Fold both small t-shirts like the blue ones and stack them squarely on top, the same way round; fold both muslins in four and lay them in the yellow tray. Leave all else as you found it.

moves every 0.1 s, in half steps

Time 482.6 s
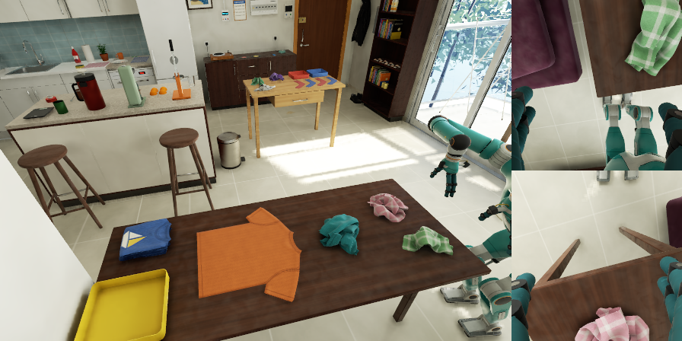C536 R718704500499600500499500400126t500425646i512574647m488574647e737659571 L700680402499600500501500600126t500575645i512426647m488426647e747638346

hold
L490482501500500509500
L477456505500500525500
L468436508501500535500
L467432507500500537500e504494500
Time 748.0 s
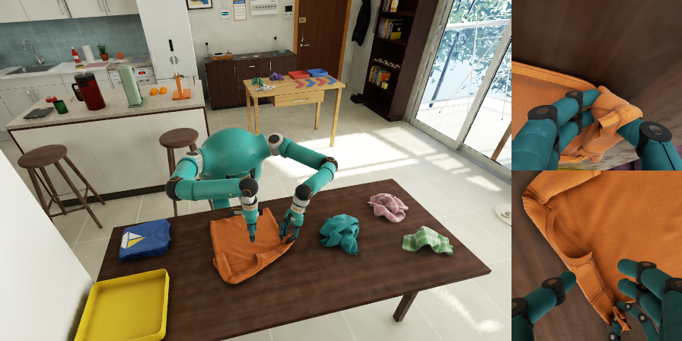C536 R488701429501600498491502600043t500470645i512530647m488530646e416656448 L522728441466588468560494420000t500508647i512495648m488495648e584687522

R521538495504468502500
R520538497504468502500
R518534496502470501500
R511522497500480500500
hold
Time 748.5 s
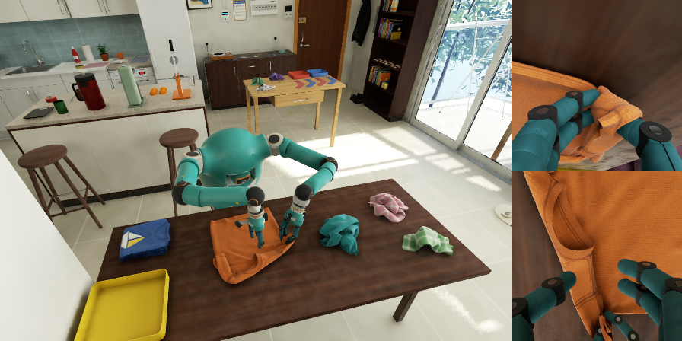C536 R493709428500600500468500595043t500470645i512530647m488530646e421661447 L522728441466588468560494420000t500508647i512495648m488495648e584687522

hold
hold
R504512502484500496500t500503500i500495499m500496500
R507526504469498490500t500504500i500495499
R506534506464498487500t500501500i500499500m500499500
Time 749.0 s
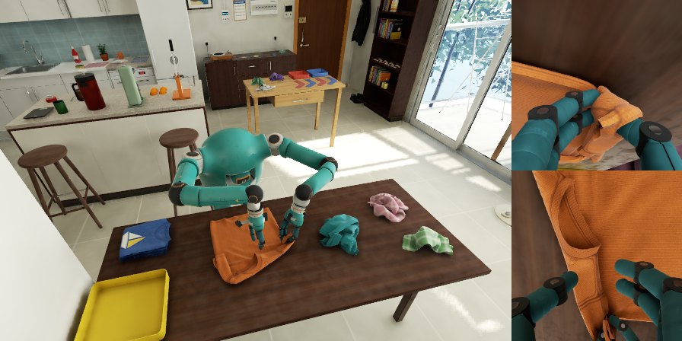C536 R494713428505599486467515593037t500472645i512526646m488527646e418662447 L522728441466588468560494420000t500508647i512495648m488495648e584687522

R507532504464500487500t500503500i500498500m500498500e471500498
R508532502464500487500t500501500m500498500
R507532504463498489500t500503500i500497500m500497500
R507534504465498490500t500501500i500499500m500499500
R509532505467498489500t500503500i500498500m500498500
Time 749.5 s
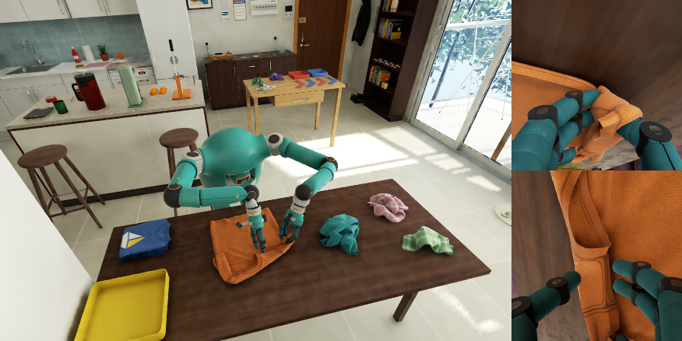C536 R496721428516587454471548582033t500475645i512524646m488525646e413664446 L522728441466588468560494420000t500508647i512495648m488495648e584687522

R506530501480498491500t500499500i500501500m500500501
R504528497
R501526494m500501500
R502524492
R504514489
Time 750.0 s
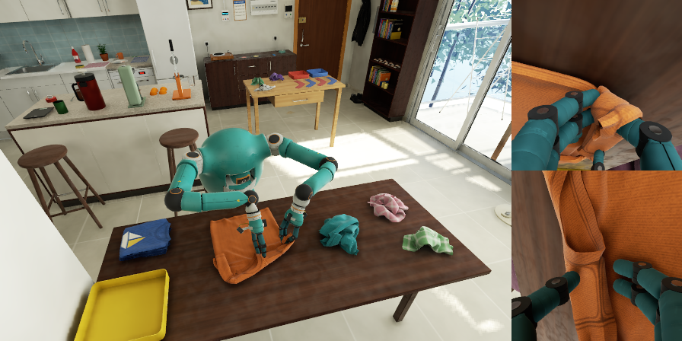C536 R497728427519584449472554579035t500474645i512525646m488525647e413668445 L522728441466588468560494420000t500508647i512495648m488495648e584687522

R504506484
R504500484
R506500485
R505500491
hold
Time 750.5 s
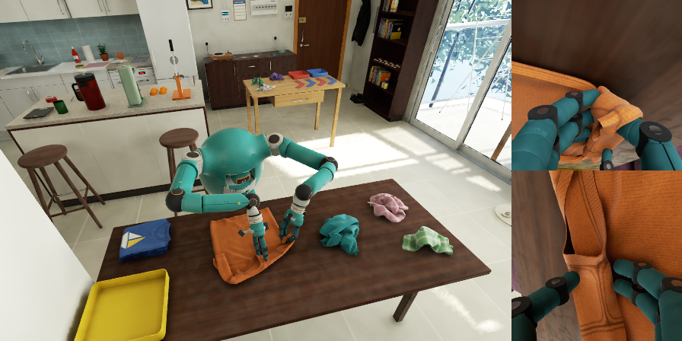C536 R498728424519584449472554579035t500474645i512525646m488525647e414669445 L522728441466588468560494420000t500508647i512495648m488495648e584687522

hold
Rt500503500i500496500m500496500
Rt500504500m500495500
Ri500496500
Rt500504500i500496500m500495500
Rt500504500i500496500m500495500
Rt500504500i500496500m500495500
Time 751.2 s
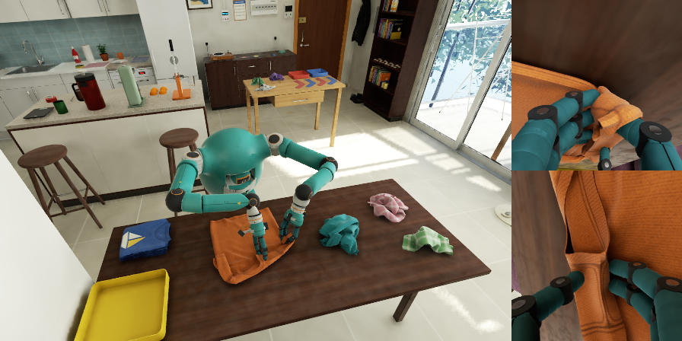C536 R498728424519584449472554579023t500479645i512520646m488519647e414669445 L522728441466588468560494420000t500508647i512495648m488495648e584687522

Rt500504500i500496500m500495500
Rt500504500i500496500m500495500
Rt500504500i500496500m500495500
Rt500504500i500496500m500495500
Rt500504500i500496500m500495500
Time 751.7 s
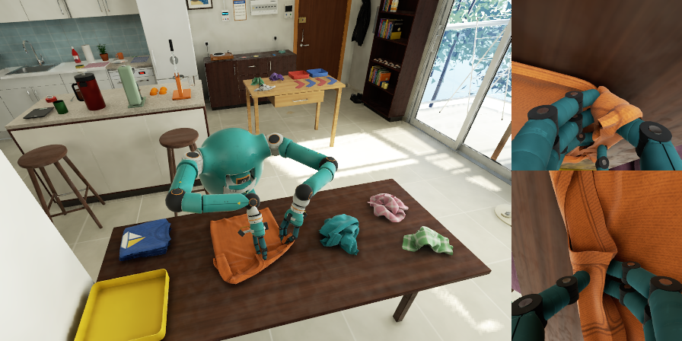C536 R498728424519584449472554579011t500485645i512514646m488512647e414669445 L522728441466588468560494420000t500508647i512495648m488495648e584687522

Rt500504500i500496500m500495500
Rt500504500i500495500m500495500
Rt500504500i500495500m500495500
Rt500504500i500495500m500495500
Rt500504500i500495500m500495500
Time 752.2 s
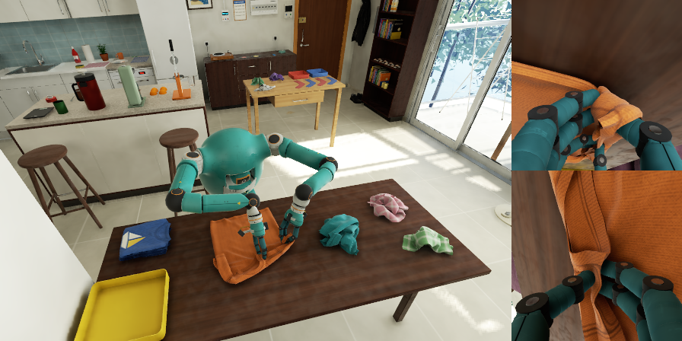C536 R498728424519584449472554579000t500490645i512508647m488505647e414669445 L522728441466588468560494420000t500508647i512495648m488495648e584687522

Rt500504500i500495500m500495500
Rt500505500i500495500m500495499
Rt500504500i500494500
Rt500505498i500496498m500494497
Rt500510495i500492496m500490496
Rt500514493i500489494m500487494
Rt500514493
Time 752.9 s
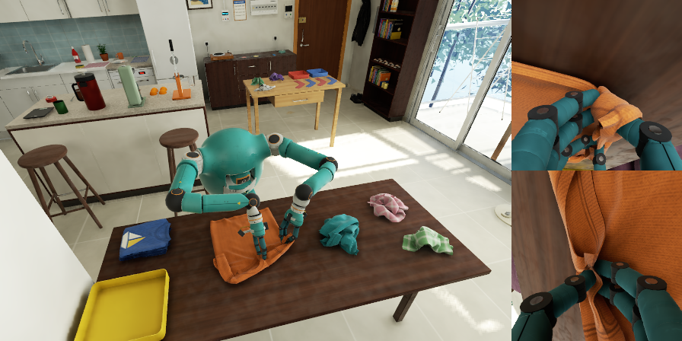C536 R498728424519584449472554579000t500492646i512505647m488503648e414669445 L522728441466588468560494420000t500508647i512495648m488495648e584687522

hold
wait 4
R504488489505500503500 L504498497
R510476478513498505500 L510494494
R514470475515496506500 L513492493
R513472477515496506500 L513494493
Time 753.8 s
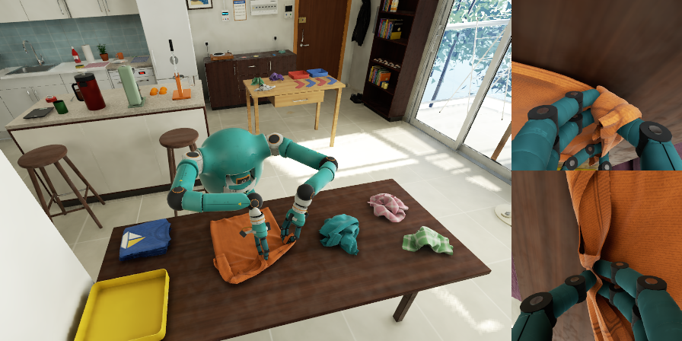C536 R500724420516589457468546583000t500492646i512505647m488503648e416667446 L524727440466588468560494420000t500508647i512495648m488495648e584686522

R513472477517498507500 L512494495
R514474474515498506500 L513494493
R516486470511496504500 L516496493
R520496468508494502500 L516500491
R522502464505494503500 L518500492
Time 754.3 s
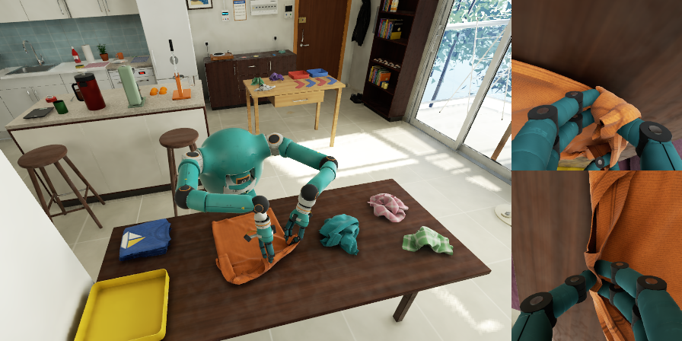C536 R505720413514594468463535586000t500492646i512505647m488504648e423666447 L528726438466588468560494420000t500508647i512495648m488495648e584686522

R525502463504494502500 L518500492
R522502464504494502500e542498507 L521500491
R520504463504496502500e541504509 L518502492
R518510467502496501500e539508508 L517504494
R515520469500496500500e531516506 L516506493
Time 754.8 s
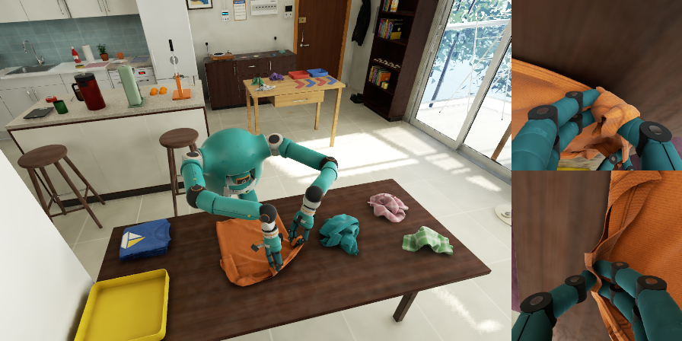C536 R512721404514595473458530585000t500492646i512505647m488504648e434668449 L532726435466588468560494420000t500508647i512495648m488495648e584686522

R512522470498496499500 L516508493
R512528470499496502500 L515510494
R513524468497496501500 L516508495
R512526470 L516508495
R510524469497498501500 L515508497
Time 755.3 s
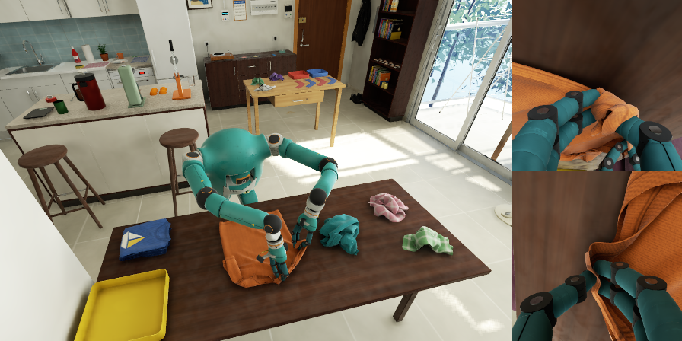C536 R516728398515595474454530583000t500492646i512505647m488505648e443673452 L536728433465588467560494420000t500508647i512495648m488495648e583687521

R508522468497496501500 L515508497
R504516477 L512506500
hold
hold
hold
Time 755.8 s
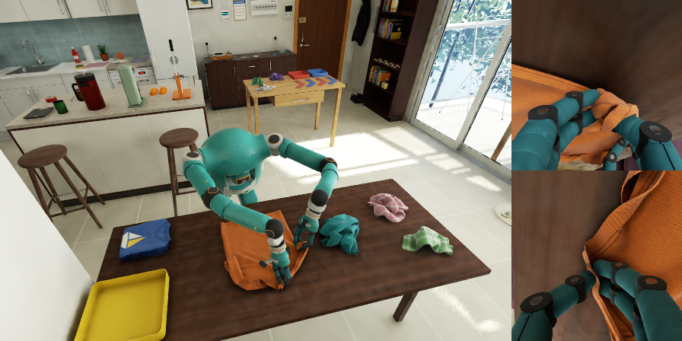C536 R518731395516595474452531582000t500492646i512505647m488505648e448676454 L537728432465588467559494420000t500508647i512495648m488495648e583687521

hold
hold
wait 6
R493502487496504500500t500513494 L508502507
R493502484494504499500t500506496i500496497m500494496 L511502509t500496497i500501498m500501498
R493502484494504499500t500492499i500511500m500510499 L515502510t500517500i500481500m500481500
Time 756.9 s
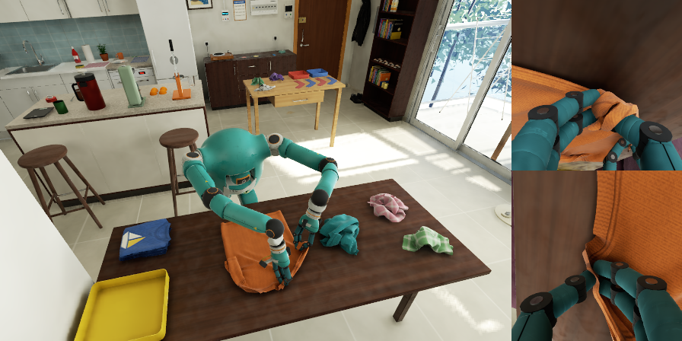C536 R519731395517595472452532582000t500492646i512505647m488505648e448676454 L537728432465588467559494420000t500509647i512495648m488495648e583687521

R494502483492504498500t500481500i500518500m500520499 L515502510t500531499i500467500m500467500
R498502487493502496500t500479500i500521500m500523499 L511500509t500530499i500469500
R503502495493502496500i500517500m500520499 L509500505t500523498i500477499m500477499
R502502496495502497500t500494500i500513500m500517500 L511498506506500494500i500487499m500487499
R503500495495500497500i500511500m500514500 L516496509511500488500i500493499m500492499
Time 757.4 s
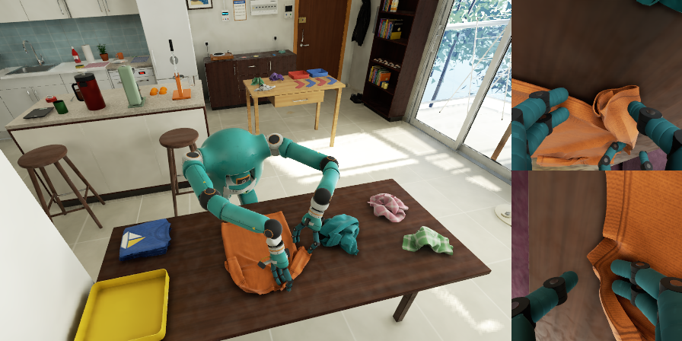C536 R518730392518592466455539581036t500471645i512524646m488525645e445676453 L541728435467589469560494420065t500543645i512461647m488461647e585686523

R503500495495500497500i500510501m500512501 L516494509515498485500t500501500m500496499
R503500495495500497500i500508501 L518494508515498485500
R503498495495500497500m500507502 L518494508514498487500
R503498495495500497500i500504501m500505502 L517496507512498486500
Ri500502501m500503502 L509496505508500490500
